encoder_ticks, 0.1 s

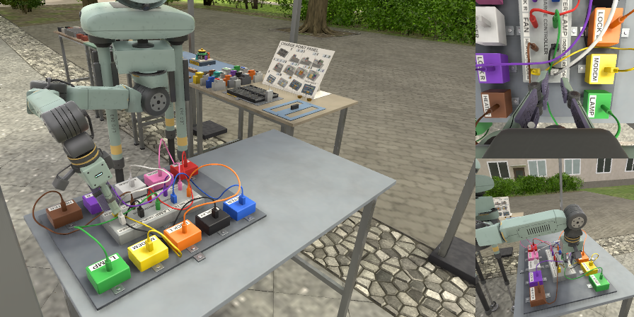R joints 67 103 -85 82 -62 98 87, 723 -183 114, -10 25 -96, 94 35 0, 22. Torso joints 619. Base. Camera 1501 -171 628, -82 34 -46, 37 93 3
2812,3215,1085,2977,1338,3164,3041,22,619,0,0,2048

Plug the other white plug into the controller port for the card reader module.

2817,3208,1082,3007,1336,3148,3060,22,619,0,0,2048
